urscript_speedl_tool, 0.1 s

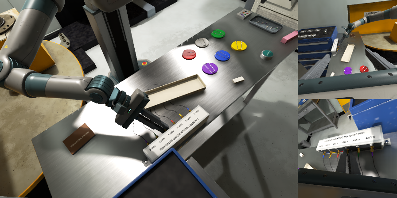R -2 566 235, 72 64 -25, -67 55 -51, 8. L 298 307 614, -72 38 -58, -64 -5 77, 128. Camera 600, -8 84 54, 100 10 0

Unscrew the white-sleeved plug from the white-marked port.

speedl(in_tool([-0.002, -0.002, 0.002, -1.43, 0.02, -1.19]), a=5) # right
rq_move(255) # right
speedl(in_tool([0.000, 0.000, 0.000, 0.00, 0.00, 0.00]), a=5) # left
rq_move(0) # left
